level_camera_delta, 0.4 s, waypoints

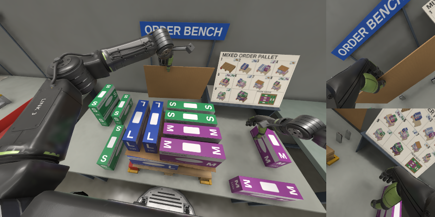R 472 505 307, 2 100 0, 12 0 99, 68, tips 15 5 125, 21 88 125, 4 88 125, -13 89 122, -28 91 108. L 29 286 565, 2 97 22, -13 23 -97, 0, tips 16 -39 124, 22 -52 126, 4 -51 125, -12 -51 121, -27 -49 109. Base. Camera 656, 0 73 68, 100 0 0

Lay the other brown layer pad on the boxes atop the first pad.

R501500500t500500500i500500500m500500500r500500500l500500500 L490445423549501493500t502484494i498510496m500504498r500500500l500500500 B500500500
